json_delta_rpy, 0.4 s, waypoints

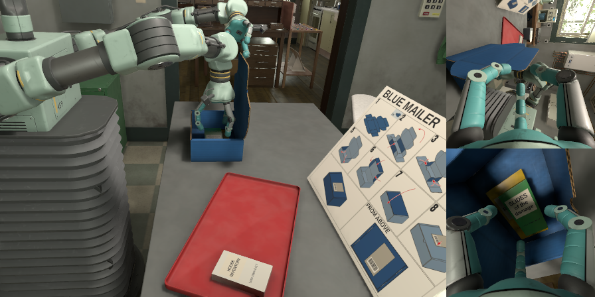R 551 10 902, 0 0 -100, -50 86 0, 88, tips 0 -52 146, 46 26 147, -45 26 146. L 629 143 1122, 1 -93 -38, 49 -33 81, 38, tips 0 27 147, 23 -14 146, -23 -13 147. Base. Camera 478 -897 1308, 9 88 -47, 100 -8 4

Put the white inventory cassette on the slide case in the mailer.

{"right": {"position": {"x": -5.5, "y": -85.9, "z": 46.5}, "rotation": {"roll": -0.2, "pitch": -0.1, "yaw": -8.9}, "grip": 0.70, "thumb": {"thumb_x": 0.0, "thumb_y": -6.0, "thumb_z": 1.0}, "index": {"index_x": 5.0, "index_y": 2.0, "index_z": 0.0}, "middle": {"middle_x": -5.0, "middle_y": 3.0, "middle_z": 1.0}}, "left": {"position": {"x": -0.2, "y": -0.3, "z": 0.3}, "thumb": {"thumb_x": 0.0, "thumb_y": -0.3, "thumb_z": -0.5}, "index": {"index_x": 0.3, "index_y": -0.1, "index_z": 0.1}, "middle": {"middle_x": 0.2, "middle_y": -0.2, "middle_z": -0.4}}, "base": {"forward": 0.2, "left": -0.3, "turn_left": 0.0}}
